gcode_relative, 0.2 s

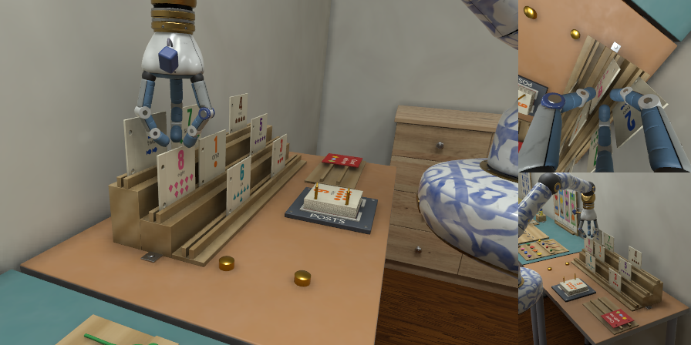R 595 233 171, 1 1 -100, 100 0 1, 23, tips 0 -23 146, 16 9 145, -15 9 145. Base. Camera 277 701 301, 34 -89 -31, -93 -37 5

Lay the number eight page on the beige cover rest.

G91 G1 X0.1 Y0.5 Z0.5 A-0.1 B0.2 C0.0 S15.6
M100 (thumb) 0.0 3.4 0.0
M100 (index) -2.2 -1.0 -0.7
M100 (middle) 2.7 -1.0 -0.7
